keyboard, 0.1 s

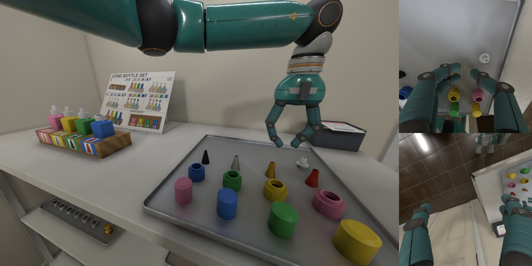R 429 -162 -66, 1 100 0, -78 0 63, 126, tips 0 -75 146, 12 74 147, -12 74 147. L 213 127 299, 0 100 -1, 94 -1 -35, 17, tips 0 18 146, 12 -17 147, -12 -16 147. Base. Head 39 20. Camera 206, 0 34 94, 100 0 0

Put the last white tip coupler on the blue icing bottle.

L> d13 f2 s3 x1
